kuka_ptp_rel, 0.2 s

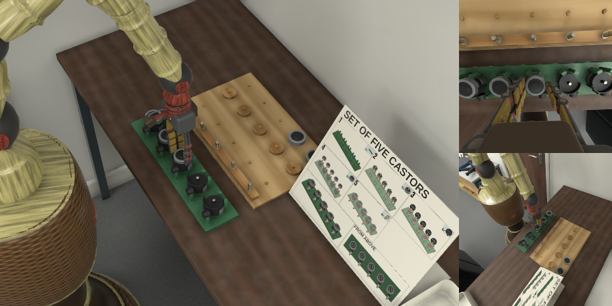R joints -15 10 45 104 0 21 -3, 457 112 73, 0 0 -100, 31 -95 0, 48. Torso joints 258. Base. Camera 314 -1071 1491, 14 62 -77, 97 -23 -1

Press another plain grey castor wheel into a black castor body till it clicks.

PTP_REL {A1 0.06, A2 -0.18, A3 0.01, A4 0.16, A5 0.02, A6 -0.03, A7 -0.08}
GRIP(38.8)
